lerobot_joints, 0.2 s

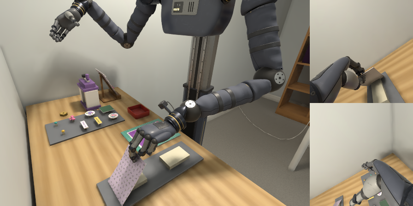R joints -6 39 37 124 67 -82 77, 458 -376 427, 41 78 -47, 69 -61 -39, 96, tips 15 -12 123, 21 106 124, 4 106 125, -13 107 122, -28 104 102. L joints 3 26 -37 90 130 21 -101, 548 148 112, 56 -12 -82, -80 17 -58, 0, tips 15 -42 123, 24 -54 125, 6 -54 124, -10 -41 58, -21 -40 52. Torso joints 897. Base. Camera 798 428 477, -68 -58 -45, -66 75 2
{"right_j1.pos": -6.2, "right_j2.pos": 39.5, "right_j3.pos": 36.7, "right_j4.pos": 124.4, "right_j5.pos": 67.0, "right_j6.pos": -82.2, "right_j7.pos": 76.5, "right_grip.pos": 100, "right_thumb_x.pos": 15.0, "right_thumb_y.pos": -12.0, "right_thumb_z.pos": 123.1, "right_index_x.pos": 21.1, "right_index_y.pos": 105.6, "right_index_z.pos": 124.2, "right_middle_x.pos": 4.0, "right_middle_y.pos": 106.3, "right_middle_z.pos": 125.3, "right_ring_x.pos": -12.5, "right_ring_y.pos": 106.7, "right_ring_z.pos": 121.6, "right_little_x.pos": -28.1, "right_little_y.pos": 104.4, "right_little_z.pos": 102.2, "left_j1.pos": 3.3, "left_j2.pos": 26.5, "left_j3.pos": -36.6, "left_j4.pos": 89.9, "left_j5.pos": 130.5, "left_j6.pos": 20.7, "left_j7.pos": -101.3, "left_grip.pos": 0, "left_thumb_x.pos": 15.4, "left_thumb_y.pos": -41.8, "left_thumb_z.pos": 122.7, "left_index_x.pos": 23.7, "left_index_y.pos": -53.8, "left_index_z.pos": 124.5, "left_middle_x.pos": 5.9, "left_middle_y.pos": -54.2, "left_middle_z.pos": 123.9, "left_ring_x.pos": -9.5, "left_ring_y.pos": -40.9, "left_ring_z.pos": 58.0, "left_little_x.pos": -21.2, "left_little_y.pos": -40.0, "left_little_z.pos": 52.2, "t1.pos": 896.5, "forward.pos": 0.0, "left.pos": 0.0, "turn_left.pos": 0.0}

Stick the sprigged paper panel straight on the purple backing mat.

{"right_j1.pos": -6.2, "right_j2.pos": 39.6, "right_j3.pos": 36.8, "right_j4.pos": 124.6, "right_j5.pos": 67.1, "right_j6.pos": -82.4, "right_j7.pos": 76.7, "right_grip.pos": 100, "right_thumb_x.pos": 14.9, "right_thumb_y.pos": -12.0, "right_thumb_z.pos": 123.1, "right_index_x.pos": 21.1, "right_index_y.pos": 105.6, "right_index_z.pos": 124.2, "right_middle_x.pos": 3.9, "right_middle_y.pos": 106.3, "right_middle_z.pos": 125.3, "right_ring_x.pos": -12.6, "right_ring_y.pos": 106.7, "right_ring_z.pos": 121.6, "right_little_x.pos": -28.2, "right_little_y.pos": 104.3, "right_little_z.pos": 102.2, "left_j1.pos": 6.3, "left_j2.pos": 31.1, "left_j3.pos": -41.5, "left_j4.pos": 97.9, "left_j5.pos": 140.6, "left_j6.pos": 28.3, "left_j7.pos": -106.8, "left_grip.pos": 0, "left_thumb_x.pos": 15.4, "left_thumb_y.pos": -49.6, "left_thumb_z.pos": 119.8, "left_index_x.pos": 22.6, "left_index_y.pos": -48.8, "left_index_z.pos": 122.5, "left_middle_x.pos": 5.8, "left_middle_y.pos": -49.7, "left_middle_z.pos": 122.0, "left_ring_x.pos": -9.6, "left_ring_y.pos": -41.4, "left_ring_z.pos": 57.1, "left_little_x.pos": -21.0, "left_little_y.pos": -40.2, "left_little_z.pos": 51.6, "t1.pos": 895.5, "forward.pos": -0.2, "left.pos": 0.0, "turn_left.pos": 0.0}
